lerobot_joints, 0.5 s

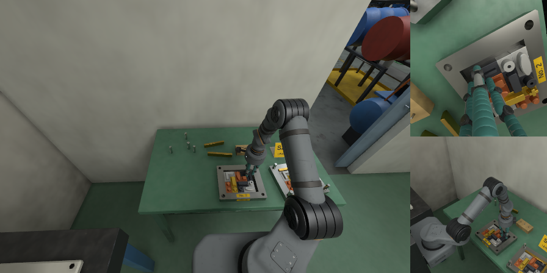R joints 49 -51 54 107 -5 21 71, 523 -108 871, 0 0 -100, -97 -26 0, 30. Torso joints 860. Base. Camera 20 166 1696, 70 -3 -72, -4 -100 0
{"j1.pos": 49.3, "j2.pos": -51.0, "j3.pos": 54.3, "j4.pos": 107.4, "j5.pos": -5.2, "j6.pos": 21.1, "j7.pos": 71.2, "grip.pos": 23, "t1.pos": 860.3, "forward.pos": 0.0, "left.pos": 0.0, "turn_left.pos": 0.0}

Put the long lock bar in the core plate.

{"j1.pos": 49.1, "j2.pos": -50.8, "j3.pos": 51.3, "j4.pos": 108.4, "j5.pos": -5.8, "j6.pos": 23.5, "j7.pos": 70.5, "grip.pos": 23, "t1.pos": 860.1, "forward.pos": 0.1, "left.pos": 0.0, "turn_left.pos": 0.0}
